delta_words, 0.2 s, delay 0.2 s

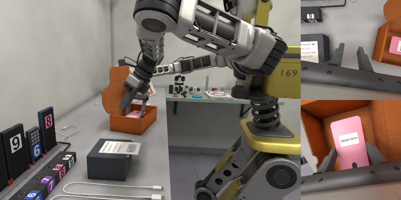R -73 292 937, -12 93 -36, -95 0 32, 70. L -91 185 698, -48 87 8, 31 8 95, 32. Base. Camera 354, 1 23 97, 100 -2 0

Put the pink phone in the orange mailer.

R down 42 tipaway 0 open 14 L right 0 B500500500
